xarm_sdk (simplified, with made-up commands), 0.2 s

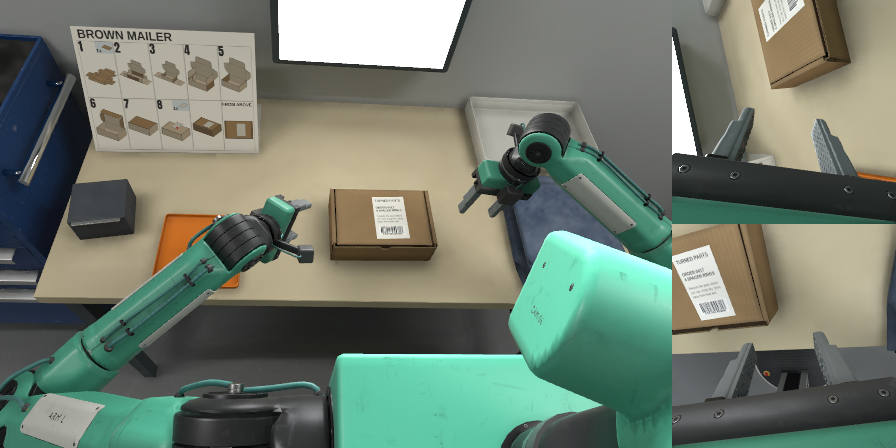R 556 -172 1002, 0 19 -98, 2 -98 -19, 60. L 518 199 997, 64 -44 -63, -52 36 -77, 60. Base. Camera 36 192 1733, 54 -8 -84, -2 -100 8
right.set_servo_cartesian([555.6, -171.7, 1001.6, -168.9, -0.1, 1.0])
right.set_gripper_position(460)
left.set_servo_cartesian([517.7, 199.1, 997.1, -129.4, 0.2, -124.8])
left.set_gripper_position(466)
base.move(0.0, 0.0, 0.0)

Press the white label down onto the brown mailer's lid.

right.set_servo_cartesian([554.6, -178.9, 1001.9, -169.1, 0.3, 1.0])
left.set_servo_cartesian([518.0, 199.4, 996.9, -129.4, 0.1, -124.8])
base.move(-0.2, -0.1, 0.0)
